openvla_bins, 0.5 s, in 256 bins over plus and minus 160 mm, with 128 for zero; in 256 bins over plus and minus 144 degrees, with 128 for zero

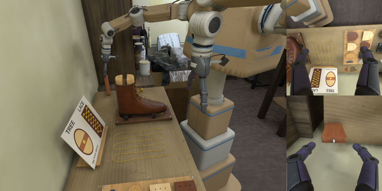R -277 -166 1202, -14 87 48, 15 49 -86, 95, tips 0 -56 146, 0 56 147. L 182 3 575, 5 86 52, 8 51 -86, 126, tips 0 75 146, 0 -74 147. Base. Camera 642, -5 -86 -51

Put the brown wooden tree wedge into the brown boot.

128 154 143 128 128 128 160 128 134 128 128 117 128 128 128 128 128 128 128 255 128 128 128 128 128 128 128 128 128
